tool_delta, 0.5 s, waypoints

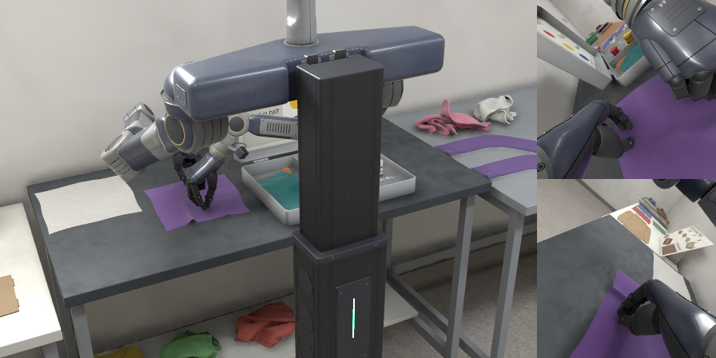R -202 898 1647, 0 100 0, -93 1 -36, 0, tips 16 42 124, 24 51 126, 7 50 125, -10 40 62, -21 39 56. L -260 899 1794, 1 100 0, -93 1 -36, 15, tips 15 -40 124, 24 -68 125, 7 -73 125, -10 -40 66, -22 -39 59. Base. Camera 924, -2 45 89, 100 3 0

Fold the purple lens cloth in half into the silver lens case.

R500500500500500500515t499490500i501512500m500511500r500500504l500500503 L500500500500500500522t500520500i500495500m500500500r500500500l500500500 B500500500
